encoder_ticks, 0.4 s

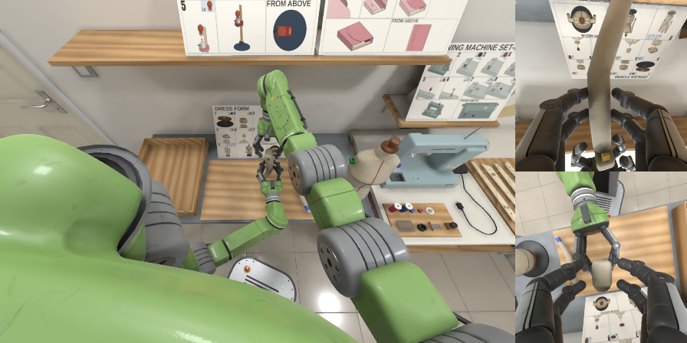R joints -38 61 15 20 130 140 61, 523 163 1078, -22 -10 -97, -24 97 -4, 47, tips 18 -32 146, 18 32 146, -18 32 147, -18 -32 147. L joints -34 -18 18 76 -77 -73 36, 529 161 978, 89 45 -1, -45 89 1, 24, tips 18 22 146, 18 -18 146, -18 -22 146, -18 20 146. Torso joints 830. Base. Camera 96 29 1661, 48 21 -85, 40 -92 0
1618,2747,2213,2272,3523,3638,2746,47,18,-32,146,18,32,146,-18,32,147,-18,-32,147,1659,1838,2256,2917,1173,1216,2454,24,18,22,146,18,-18,146,-18,-22,146,-18,20,146,830,0,0,2048

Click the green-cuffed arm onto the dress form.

1618,2747,2213,2272,3524,3637,2747,36,18,-25,146,18,25,146,-18,25,147,-18,-25,147,1659,1838,2256,2918,1173,1216,2453,10,18,-4,134,18,20,125,-18,17,126,-18,-18,125,830,0,0,2048
